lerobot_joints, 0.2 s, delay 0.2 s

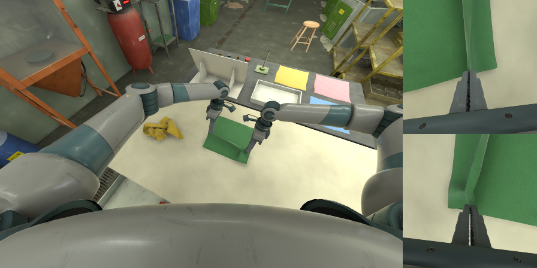R joints 70 53 -101 112 83 -70 -5, 444 -264 879, -23 12 -97, 87 -42 -26, 4. L joints 71 0 -96 66 85 -89 -49, 564 -60 886, -24 11 -96, -87 42 27, 3. Torso joints 847. Base. Head 0 58. Camera 126 -3 1558, 53 0 -85, 0 -100 0
{"right_j1.pos": 69.9, "right_j2.pos": 52.6, "right_j3.pos": -101.2, "right_j4.pos": 111.6, "right_j5.pos": 83.2, "right_j6.pos": -70.4, "right_j7.pos": -5.2, "right_grip.pos": 3, "left_j1.pos": 71.1, "left_j2.pos": -0.2, "left_j3.pos": -95.9, "left_j4.pos": 65.9, "left_j5.pos": 85.2, "left_j6.pos": -88.5, "left_j7.pos": -48.6, "left_grip.pos": 2, "t1.pos": 847.2, "forward.pos": 0.0, "left.pos": 0.0, "turn_left.pos": 0.0, "pan.pos": -0.1, "tilt.pos": 57.9}

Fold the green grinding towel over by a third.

{"right_j1.pos": 67.9, "right_j2.pos": 50.7, "right_j3.pos": -100.7, "right_j4.pos": 102.9, "right_j5.pos": 87.1, "right_j6.pos": -69.4, "right_j7.pos": -13.1, "right_grip.pos": 2, "left_j1.pos": 68.4, "left_j2.pos": -7.8, "left_j3.pos": -96.5, "left_j4.pos": 46.8, "left_j5.pos": 85.1, "left_j6.pos": -88.4, "left_j7.pos": -59.4, "left_grip.pos": 0, "t1.pos": 847.3, "forward.pos": 0.0, "left.pos": 0.0, "turn_left.pos": 0.0, "pan.pos": -0.1, "tilt.pos": 57.9}
